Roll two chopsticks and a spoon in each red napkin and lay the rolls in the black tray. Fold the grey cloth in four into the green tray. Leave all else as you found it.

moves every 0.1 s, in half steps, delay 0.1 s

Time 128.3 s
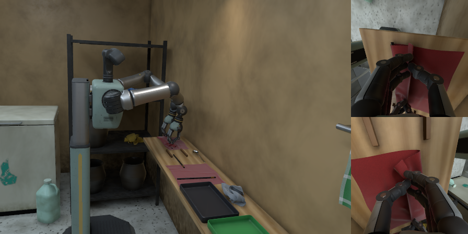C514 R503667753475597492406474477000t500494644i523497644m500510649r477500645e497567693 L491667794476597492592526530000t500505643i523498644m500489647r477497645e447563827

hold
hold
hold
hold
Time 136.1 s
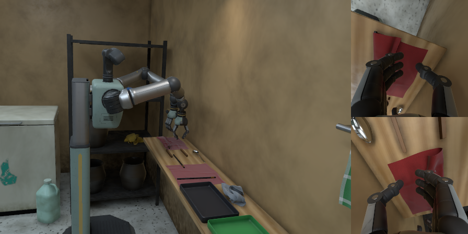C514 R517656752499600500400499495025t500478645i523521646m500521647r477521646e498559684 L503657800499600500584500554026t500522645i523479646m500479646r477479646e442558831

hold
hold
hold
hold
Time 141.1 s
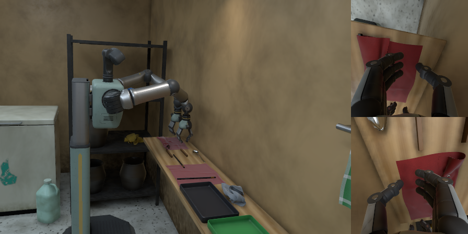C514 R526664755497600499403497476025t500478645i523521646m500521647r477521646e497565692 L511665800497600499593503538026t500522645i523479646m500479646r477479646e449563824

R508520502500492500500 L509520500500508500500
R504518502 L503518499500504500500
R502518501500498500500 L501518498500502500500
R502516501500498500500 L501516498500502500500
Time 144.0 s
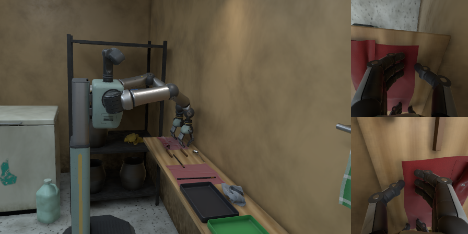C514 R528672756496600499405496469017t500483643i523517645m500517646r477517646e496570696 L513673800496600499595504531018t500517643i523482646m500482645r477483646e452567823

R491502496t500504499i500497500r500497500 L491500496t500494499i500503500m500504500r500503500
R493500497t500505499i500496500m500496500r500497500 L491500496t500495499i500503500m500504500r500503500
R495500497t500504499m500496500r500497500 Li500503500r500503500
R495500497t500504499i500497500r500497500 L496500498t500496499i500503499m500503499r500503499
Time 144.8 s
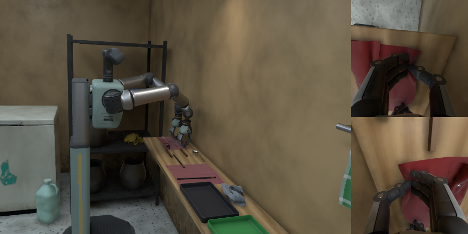C514 R526672756496600498405496469000t500494641i523509644m500510645r477509644e497570695 L511673799496600499595504531000t500506641i523490644m500489645r477490644e451567824

Rt500503499i500498500m500496499 Lt500497499i500503499m500504499r500503499
Rt500503499m500495499r500498500 Lt500496499i500503500
R496500498t500504499i500498500 L498498499r500502500
R496494498501500498500r500498500 L496494498501502498500
R495488496502500496500m500494499 L495488496t500496499i500501500m500505499r500502501
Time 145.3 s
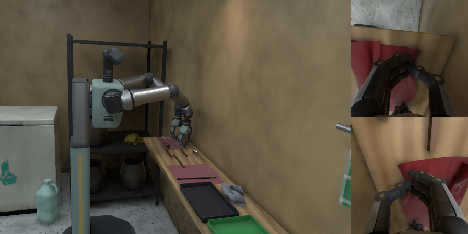C514 R525672756496600498405496469000t500495641i523506644m500510646r477506644e497570695 L511673800496600499595504531000t500505641i523493645m500489645r477493644e451567824

R495484496502500496500t500504498i500498499r500498500 L494484495502500496500i500501500m500506499r500502500
R495484496502500496500m500494498 L493482497501500494500t500495498i500502499
R493484497502500496500t500504499i500498500m500494498r500498500 L495484497500500496500t500495498m500507498r500502499
R494488499t500494504i500504503m500499501r500504503 L496490498
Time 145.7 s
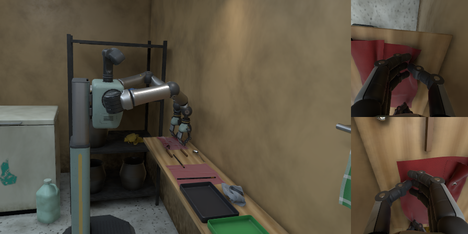C514 R525668755499600500405499469000t500496641i523505644m500509646r477504644e497567692 L510669799499600500595501531000t500504641i523495644m500490646r477495644e449565826

R498496499501500498500t500497504i500501503m500496501r500501503 L496496498501500498500t500496499i500501500m500506498
Rt500499503i500499502m500495500r500499502 Li500501500r500501500
Rt500502499i500498499m500496498r500498499 Lt500505504i500497503m500503500r500498503
Rt500508497i500495498m500493497r500495498 Lt500503504i500499503m500505500r500499503
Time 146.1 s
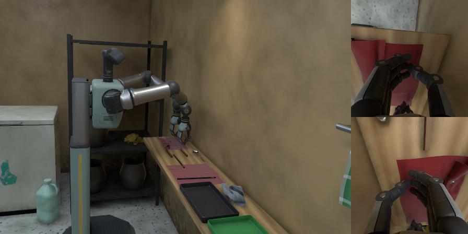C514 R524667755500600500405500469000t500493645i523506647m500508648r477505647e498565691 L510668799500600500595500531000t500503641i523496644m500490647r477496644e448564827

Rt500503499i500498499m500496498r500498499 Lt500502503i500501502m500506500r500500502
Lt500499500i500501500m500504499r500501500
Lt500497499i500501499m500504498r500502499
Li500501499m500504498
Li500501500m500505498
Rt500500499i500502501m500497499r500502501 Lt500500499i500499500m500503498r500499500
Rt500498500i500503501m500498499r500503501 Lt500502500r500498500
R500502500t500493501i500507501m500502499r500507501 L501502498t500507501i500494501m500499499r500493501
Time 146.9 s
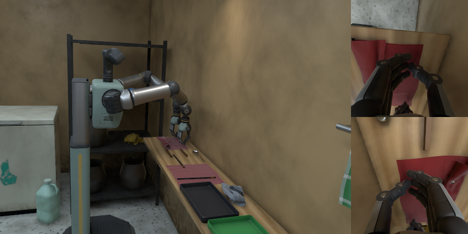C514 R524667755500600500405500469000t500494644i523503646m500509648r477503646e498566691 L510668799500600500595500531000t500505644i523496646m500491648r477496646e448564827

Rt500497501i500503501m500499499r500504501 Lt500503501i500497501m500501499r500497501
R501502498499500502500t500495500i500505500m500502499r500505500 L500502500499500502500t500505500i500495500m500498499r500495500
R501502498t500498500i500502500m500501500r500502500 L500502500t500502500i500498500m500499500r500498500
R502502501t500495500i500505500m500504500r500505500 L503502499t500505500i500495500m500496500r500495500
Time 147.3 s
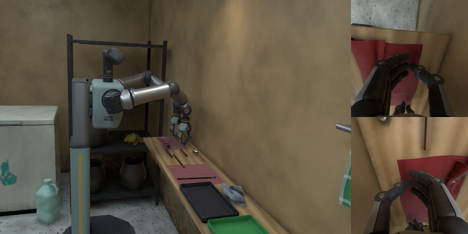C514 R525667755499600500405499469001t500490645i523508647m500509647r477508647e497566692 L510668799500600500595500531001t500510645i523491647m500491647r477492647e448564826

Rt500498500i500502500m500502500r500502500 Lt500502500i500498500m500498500r500498500
R500500500t500496500i500504500m500505500r500504500 L501502498499500502500t500505500i500496500m500495500r500496500
R500502500499500502500t500499500i500501500m500502500r500501500 Lt500502500i500499500m500498500r500499500
R501502498t500496500i500504500m500504500r500505500 L500502500t500505500i500496500m500496500r500496500
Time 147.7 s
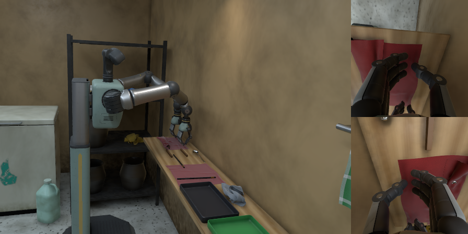C514 R525668756499600500405499469009t500486645i523513647m500513647r477513647e497566693 L511669799499600499595502531009t500514645i523487646m500487646r477487646e449564825

R501502498t500498500i500502500m500501500r500502500 L500502500501500503500t500502500i500498500m500499500r500498500
R503502499t500495500i500505500m500504500r500505500 L501502498t500505500i500495500m500496500r500495500
R502502501499500502500t500498500i500501500m500501500r500501500 L501502498t500502500i500498500m500498500r500498500
R500502500t500496500i500504500m500504500r500504500 L500502500t500505500i500496500m500495500r500495500
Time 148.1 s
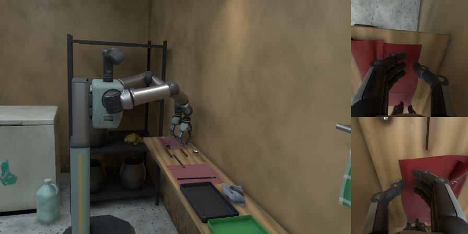C514 R526668756498600499405498469016t500482645i523516647m500516647r477516647e497567694 L511669799497600499595503531016t500518645i523484646m500484647r477484646e450565824

R498504499t500493500i500506500m500507500r500506500 L500504500499500502500t500507500i500493500m500493500r500493500
R499508497t500490500i500510500m500510500r500510500 L501506498t500510500i500490500m500490500r500490500
R501510498501500503500t500491500i500509500m500509500r500509500 L501508498t500509500i500491500m500491500r500492500
R501512498 L501512498499500502500t500506500
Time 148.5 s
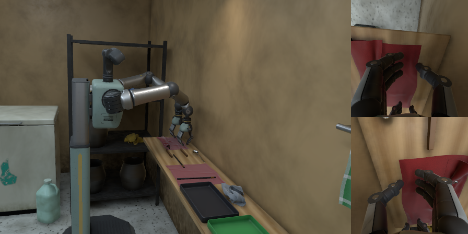C514 R526669756497600499405497469031t500475645i523524647m500524647r477524647e497568694 L511670800496600499595504531032t500525645i523476646m500476647r477476647e451566824

R498516499 L500514500
R500516500 L500514500m500499500r500499500
R501512498499500502500t500499500 L498512499
L498508499
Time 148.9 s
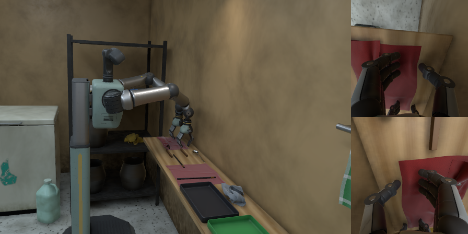C514 R527672756496600499405495469038t500472645i523528647m500528647r477528647e497570695 L512673800495600499595505531040t500530645i523472646m500472647r477472647e452567823

hold
Rt500498500
hold
Rt500500501i500498500m500498500r500498500 L496506498499500502500t500499500i500502500m500502500r500502500
R497506496t500502500 Li500501500m500501500r500501500
R495506497t500506499i500496499m500496499r500496499 L495506497t500495499i500503499m500503499r500503499
R493506497t500511498i500494499m500494499r500494499 L491506496t500490498i500504499m500505499r500505499
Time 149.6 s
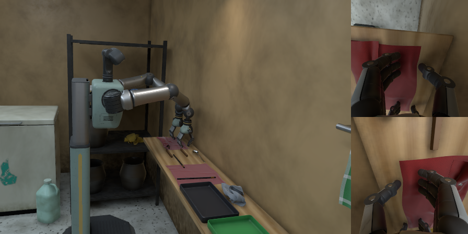C514 R527672756496600499405495469036t500472644i523526647m500526647r477526647e497570696 L512673800496600499595504531038t500529644i523473646m500473647r477473647e452567823

R489506495t500510498m500496499 L489506495498500504500m500504499r500504499
R489504495498500504500t500510498i500495499m500495499r500495499 L490504498t500490497i500505499m500505499r500505499
R491504496t500506499r500496499 L490504498t500494499i500504500
R493502497t500506498i500495499m500495499r500495499 L491502496501500503500t500494499i500505500m500504500r500504500
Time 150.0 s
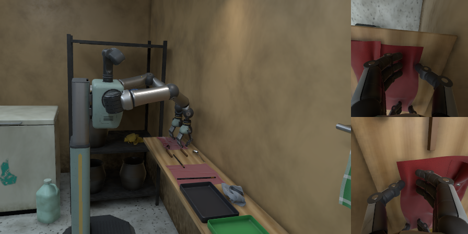C514 R525672756494600498405494470020t500482642i523520645m500521645r477520645e497570695 L511673799495600498595506531024t500519642i523478645m500478645r477479645e451568824

R491502496t500503500i500497500m500497500r500497500 L493500497t500494499i500505500m500505500r500504500
R494502495499500502500t500505499i500496500m500496500r500496500 L495500497499500502500t500494499m500505500r500505500
R495500496t500502500i500498500r500498500 L495500497499500502500t500494499i500504499m500505499r500505499
R495500497499500502500t500504500i500496500m500496500r500497500 L495502497498500504500t500495499i500504499m500504499r500504499
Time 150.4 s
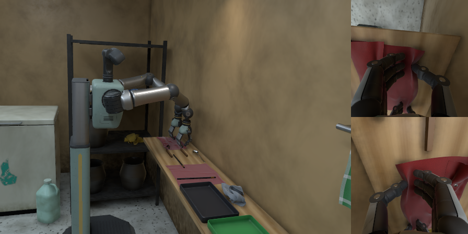C514 R524672755493600498405493470011t500487641i523516645m500516645r477516645e497570695 L509673799493600498595507531012t500513641i523483645m500483645r477484645e451567824

R495500497500500504500t500502500i500498500 L495502497t500498501i500503500m500502500r500503500
R495502497t500495504i500501502m500501502r500501502 L495500497498500504500t500507504i500497502m500497502r500497502
R495502497498500504500t500498503i500498501m500499501r500498501 L495500497t500505504i500500502m500500502r500500502
R493502497497500505500t500499503i500497501m500497501r500497501 L495502497500500504500t500501503i500502501m500502501r500502501
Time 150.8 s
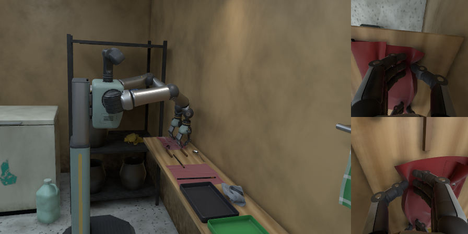C514 R523672755491600497405490470010t500488643i523515646m500515646r477515646e497571696 L508673799491599497595510531011t500513643i523483646m500484646r477484646e452568823

R493504497497500505500t500501502i500495500m500496500r500496500 L495504497499500506500i500504500m500504500r500504500
R495506497499500506500t500503501i500495500m500495500r500495500 L493504497498500508500t500498501i500505500m500505500r500505500
R493506497498500508500t500504500i500495500m500495500r500495500 L493506497497500507500t500497500i500505500m500504500r500504500
Rt500504500i500495500m500495500r500495500 Lt500496500i500505500m500504500r500504500
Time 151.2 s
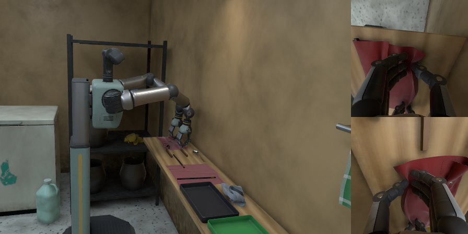C514 R523672755486599496406486470002t500490644i523509647m500509647r477510647e496571697 L508673798486599495594515531005t500511644i523489647m500489646r477489646e453568822

Rt500504500i500495500m500495500r500495500 L494506499t500497501i500505500m500505500r500505500
Rt500503501i500495500m500495500r500495500 Lt500497501i500505500
Rt500504500i500495500m500494499r500495500 Lt500497501i500505500m500505500r500505500
Rt500505500i500495500m500492499r500495500 L496506498501500503500t500496500i500505500m500506500r500505500
